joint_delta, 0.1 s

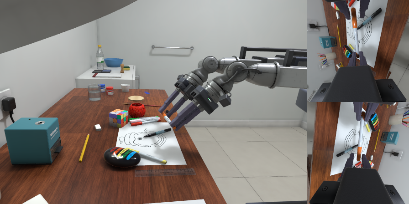R joints -2 85 71 16 -47 -107, 765 -98 833, 67 23 -71, 70 12 70, 25. L joints -17 60 92 -18 -47 -58, 748 12 835, 71 2 -70, -69 -12 -71, 9. Torso joints 512. Camera 872 568 1089, -9 -95 -31, -100 8 4

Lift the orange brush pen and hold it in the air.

R495499499497501506500 L500500500500500501499
